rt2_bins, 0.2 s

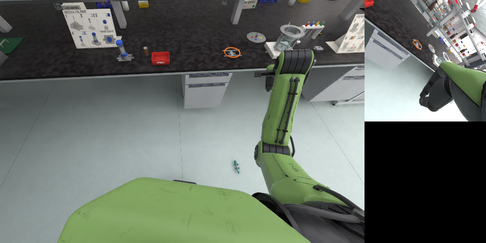R 581 -307 1208, -4 -28 -96, 99 -11 0, 0, tips 14 36 123, 18 48 125, 7 44 68, -10 41 60. Base. Camera 119 9 1651, 48 6 -87, 13 -99 0

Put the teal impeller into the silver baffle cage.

0 128 128 128 128 128 128 255 128 128 128 128 128 128 128 128 128 128 128 128 151 128 125
